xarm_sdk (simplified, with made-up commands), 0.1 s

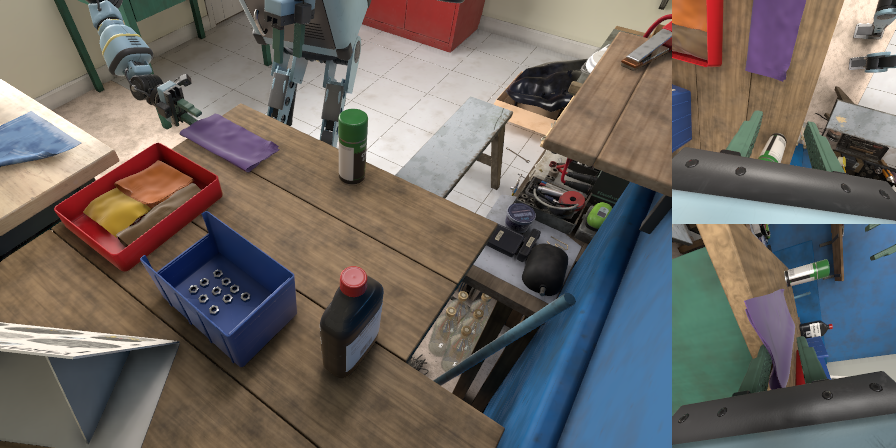R 466 -100 21, 27 96 -11, 4 10 99, 33. L 434 179 244, 20 -6 -98, -94 27 -21, 54. Base. Camera 1281 628 750, -61 -24 -75, -36 93 -1
right.set_servo_cartesian([466.4, -99.5, 20.9, 96.1, -0.6, 164.2])
right.set_gripper_position(258)
left.set_servo_cartesian([433.7, 179.1, 243.6, -168.0, -0.2, -105.8])
left.set_gripper_position(419)
base.move(0.0, 0.0, 0.0)

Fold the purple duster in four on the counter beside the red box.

right.set_servo_cartesian([465.6, -99.2, 18.2, 96.2, 0.0, 164.7])
right.set_gripper_position(184)
